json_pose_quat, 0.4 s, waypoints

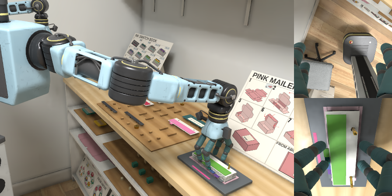R 267 -665 48, 0 1 -100, 87 -49 0, 50, tips 19 -34 131, 19 33 131, -19 33 131, -19 -33 131. L 416 222 237, 0 0 -100, 0 -100 0, 112, tips 19 66 131, 19 -66 131, -19 -66 131, -19 66 131. Base. Camera -509 -827 538, 83 43 -36, 48 -88 4
{"right": {"position": [0.267, -0.665, 0.048], "rotation": [0.003, -0.864, -0.503, -0.001], "gripper": 0.050, "thumb": [0.019, -0.034, 0.131], "index": [0.019, 0.033, 0.131], "middle": [-0.019, 0.033, 0.131], "ring": [-0.019, -0.033, 0.131]}, "left": {"position": [0.416, 0.222, 0.237], "rotation": [0.000, -1.000, 0.000, 0.001], "gripper": 0.112, "thumb": [0.019, 0.066, 0.131], "index": [0.019, -0.066, 0.131], "middle": [-0.019, -0.066, 0.131], "ring": [-0.019, 0.066, 0.131]}, "base": [0.000, 0.000, 0.000]}

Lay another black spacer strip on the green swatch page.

{"right": {"position": [0.283, -0.648, 0.107], "gripper": 0.054, "thumb": [0.019, -0.035, 0.131], "index": [0.019, 0.035, 0.131], "middle": [-0.019, 0.035, 0.131], "ring": [-0.019, -0.035, 0.131]}, "left": {"position": [0.415, 0.222, 0.237]}}
